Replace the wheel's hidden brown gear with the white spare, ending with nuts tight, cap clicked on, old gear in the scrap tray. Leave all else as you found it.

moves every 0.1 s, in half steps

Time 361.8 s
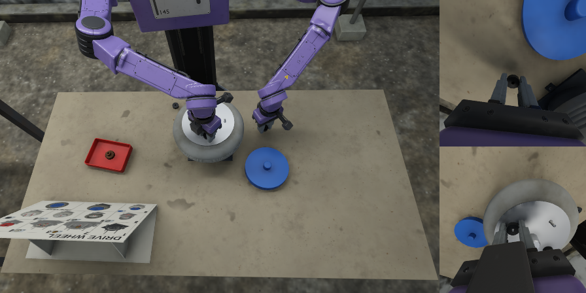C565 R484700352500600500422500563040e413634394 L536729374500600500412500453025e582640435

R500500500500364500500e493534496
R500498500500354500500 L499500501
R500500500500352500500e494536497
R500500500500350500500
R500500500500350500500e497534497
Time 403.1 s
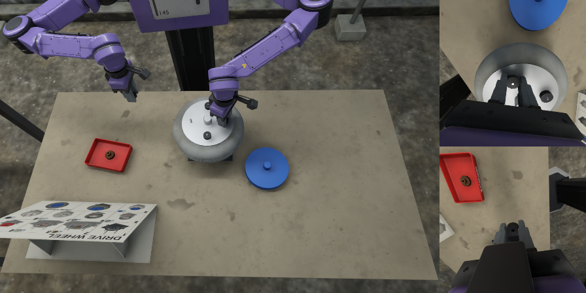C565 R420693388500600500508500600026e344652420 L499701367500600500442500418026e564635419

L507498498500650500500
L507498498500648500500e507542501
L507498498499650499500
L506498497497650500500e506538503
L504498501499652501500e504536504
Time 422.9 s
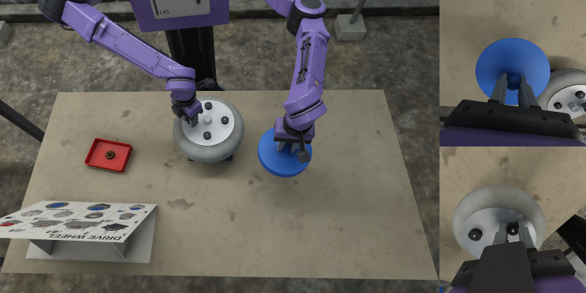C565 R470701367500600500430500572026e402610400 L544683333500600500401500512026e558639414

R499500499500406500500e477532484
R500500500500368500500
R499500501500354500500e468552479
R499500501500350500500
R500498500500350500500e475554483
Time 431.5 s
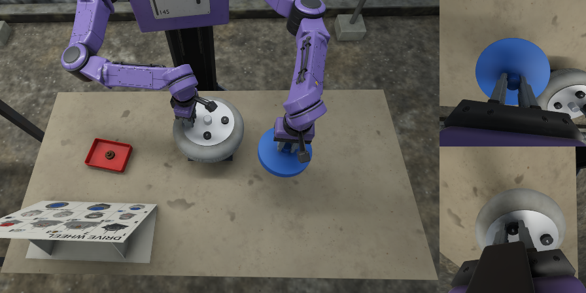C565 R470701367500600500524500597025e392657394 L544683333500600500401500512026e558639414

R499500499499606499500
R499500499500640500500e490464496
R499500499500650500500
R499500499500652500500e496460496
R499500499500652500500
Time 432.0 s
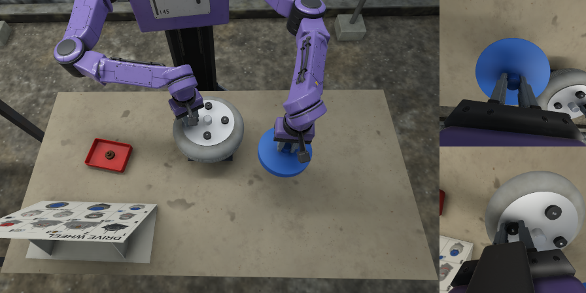C565 R470701367500600500592500539026e391650394 L544683333500600501401500512026e558639414

R499498499500654500500e497456497
R499498499500652500500e500456497
R499498501500652500500
R499498501500652500500e503454500
R499498501500652500500e506458500
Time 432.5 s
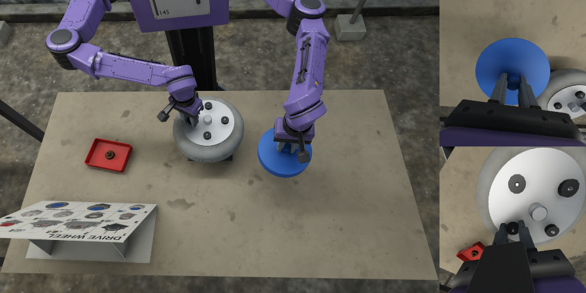C565 R470701367501600500580499439026e390642393 L544683333500600501401500512026e558639414

R500498500501652501500
R500498500501652501500e509456502
R500498500500652500500
R500498500500654500500e509454505
R500498500500652500500
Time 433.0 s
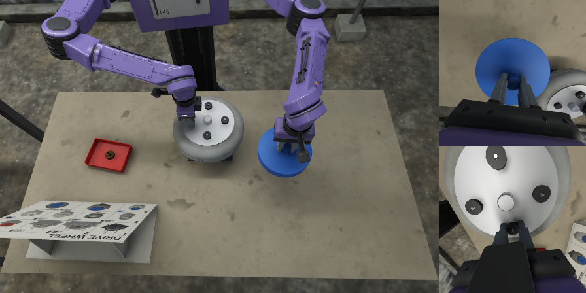C565 R470701367500600500487500401025e392632394 L544683333500600501401500512026e558639414

R500498500500652500500e512452508
R499498499500652500500e515454508
R499498499500654500500
R499498499500652500500e516452512
R499498499500650500500
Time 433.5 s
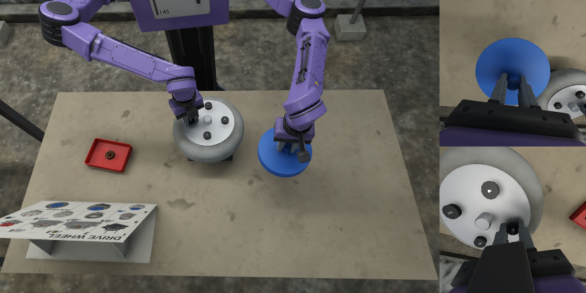C565 R470701367500600500408500461026e395623395 L544683333500600501401500512026e558639414

R499498499499652499500e519452515
R499498499499652501500
R499498501499652501500e526452518
R499498501500642500500
R499498501500606500500
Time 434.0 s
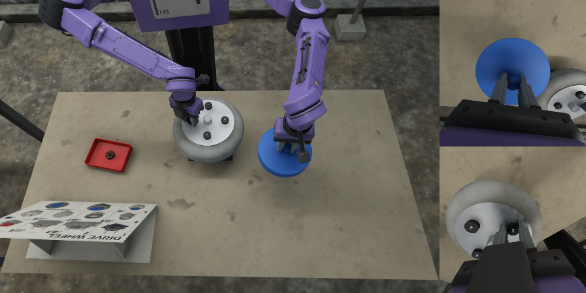C565 R470701367500600500419500558026e400613399 L544683333500600501401500512026e558639414

R500498500500560500500
hold
hold
hold
R500498500500500500500
R500498500500500500515
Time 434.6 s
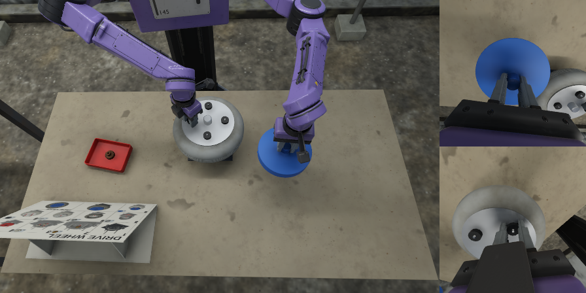C565 R470701367500600500430500572025e402611400 L544683333500600501401500512026e558639414

hold
hold
hold
R499492501 L493500505
R499478501 L481500512
R492462500e485484508 L459498525
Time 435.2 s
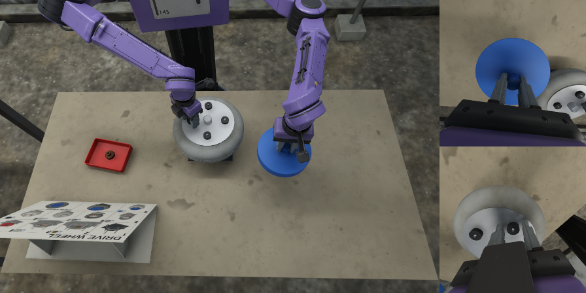C565 R470700367500600500430500572040e401610400 L543683333500600501401500511026e559639415

R480452498e472480510 L435498539
R455454497e454480512 L413496551
R424468491e433482515 L395498559500500500500
R396482487e413488519 L387498565
R377490484e399494522 L383498567
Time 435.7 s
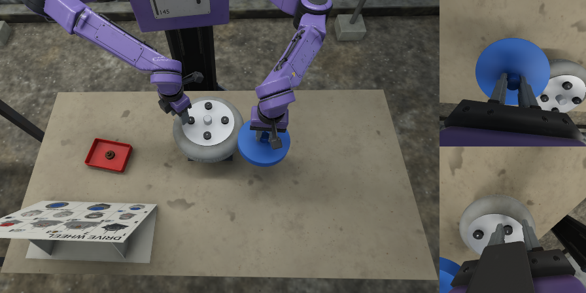C565 R460692365500600500430500572040e391606403 L526683343500600500401500511026e563638417

R367494483e394500528 L382498568
R365496483e393504533 L382498568
R363496485e397510537 L383500570
R363496485e400512542 L383498570
R366496484e407516543 L386498567
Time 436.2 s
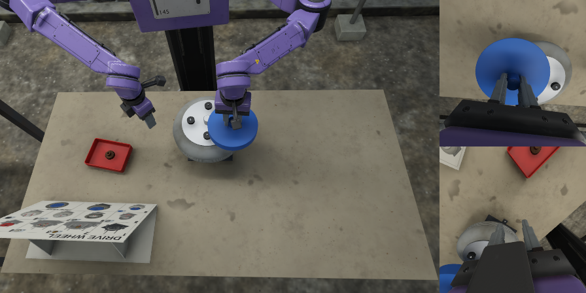C565 R436691362501600500430501571040e370607410 L505683355500600500401500511026e561636416

R373496485e416520543 L393498562
R393498487 L411498551
R420498490 L433500539
R449498494 L459500525
R474498496
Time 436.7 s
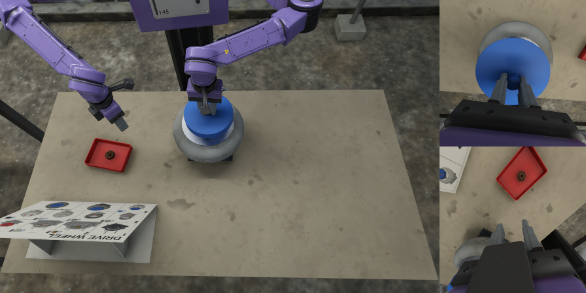C565 R414690360501600500430500571040e357610417 L486683366500600500401500511026e555633413

hold
hold
R500500500
hold
L499500501
L499512501
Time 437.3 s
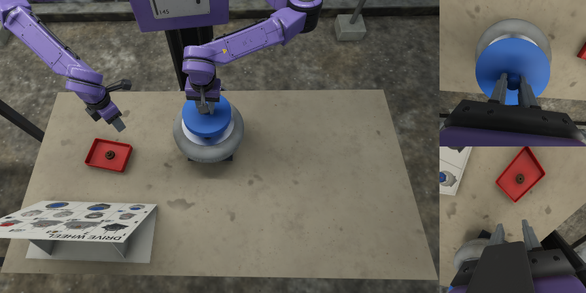C565 R412690359500600500430500572040e356610417 L485683367500600500401500511026e555633413

L500526503e506524500
L501544501
L501552501
L501550501
L500540500
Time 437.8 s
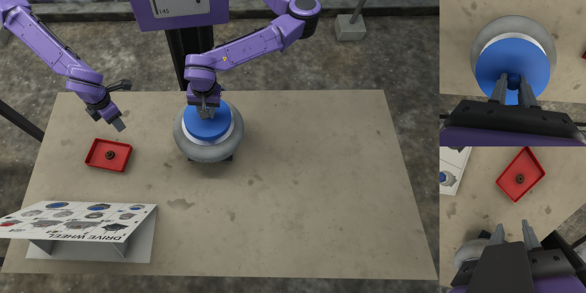C565 R412690359500600500430500571040e356610417 L485691367500600500401500511026e555638413

L500532500
L500526500
L501524501
hold
hold
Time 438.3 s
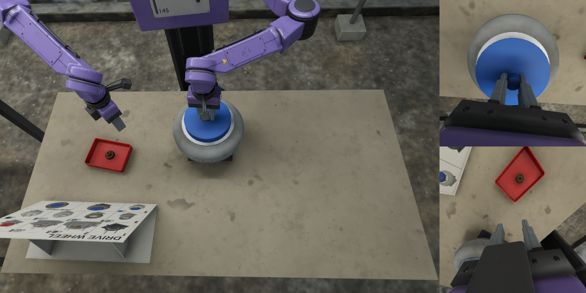C565 R412690360500600500430500572040e356610417 L485693367500600499401500511026e555639413

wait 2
L501516501
L501508501
L501502501
L501496501
hold
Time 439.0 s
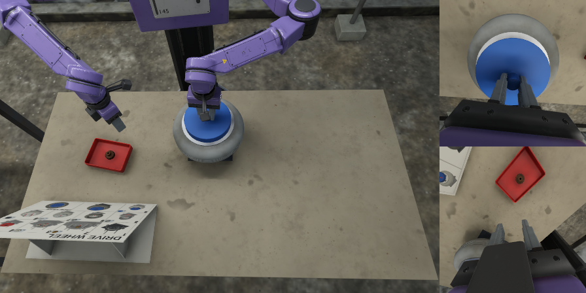C565 R412690359500600500430500572040e356610417 L485693367500600500401500512026e555639413

L501494501
hold
hold
L501496501500500500524
hold
hold
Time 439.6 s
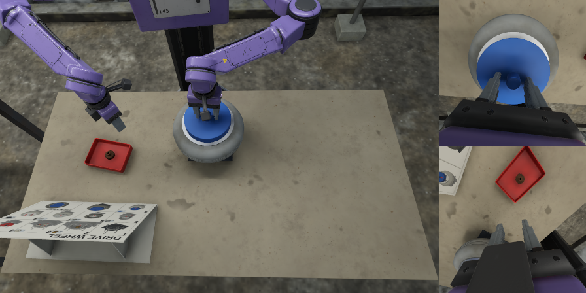C565 R412690359500600500430500572040e356610417 L485693367500600500401500511050e555639413

hold
L499498499
L500484500
L503468503e503490503
L515452508
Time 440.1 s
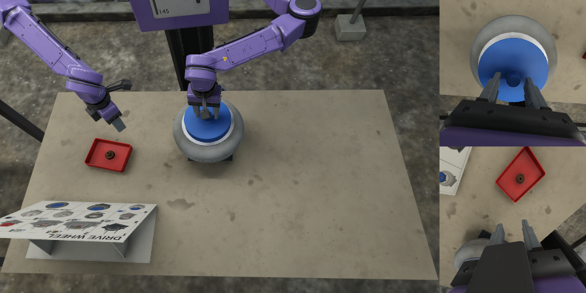C565 R412690359500600500430500572040e356610417 L485690367500600500401500512050e555638413

L529446515
L557452527
L584462541
L607472551e593494567
L618476558
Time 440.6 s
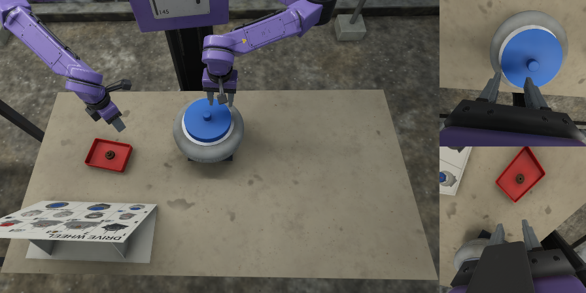C565 R412690359500600500430500572040e356610417 L499681374500600499401500511050e566633420

L616480556
L606482553
L584486544
L561490531
L535494518
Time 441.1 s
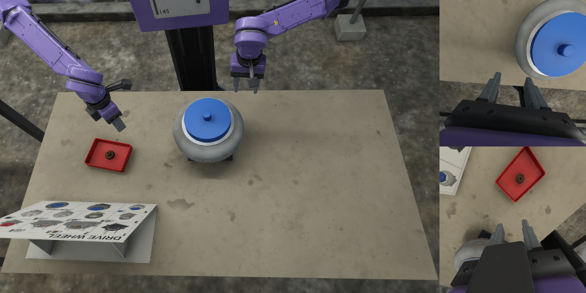C565 R412690359500600500430500572040e356610417 L517678383499600499401500511050e581633435

hold
hold
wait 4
L503500500
hold
hold
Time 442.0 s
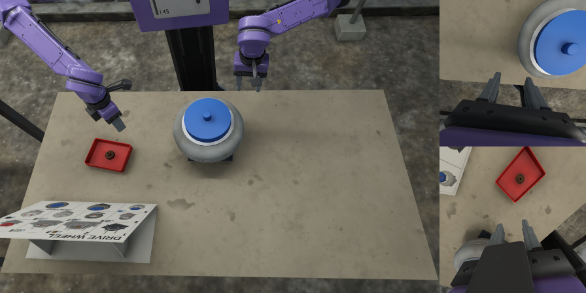C565 R412690359500600500430500572040e356610417 L519678383500600500401500512050e582633437

hold
hold
hold
hold
hold
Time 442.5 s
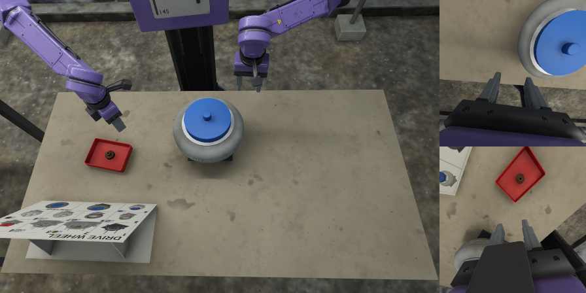C565 R412690359500600500430500572040e356610417 L519678383500600500401500512050e582633437

hold
hold
hold
hold
hold
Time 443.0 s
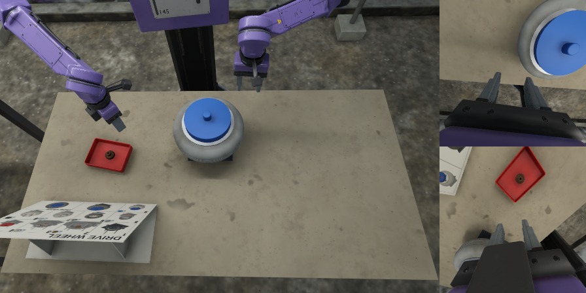C565 R412690359500600500430500572040e356610417 L519678383500600500401500511050e582633437

done
